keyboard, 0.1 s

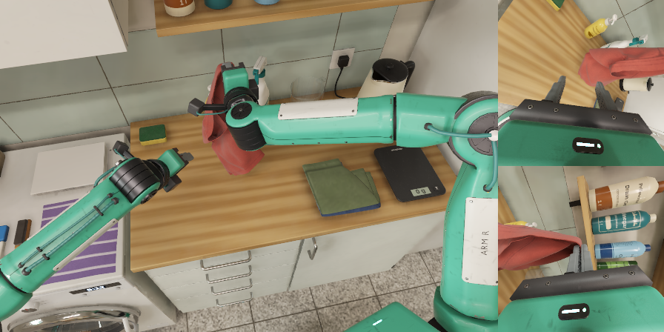R -58 516 617, -23 16 96, -3 -99 16, 3. L -188 704 482, 19 72 67, 75 -55 37, 60. Base. Camera 1871, -1 83 56, 100 2 0

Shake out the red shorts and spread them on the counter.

R> a1 f1 w1 x3 L> d3 f1 w1 i3 e1 j3
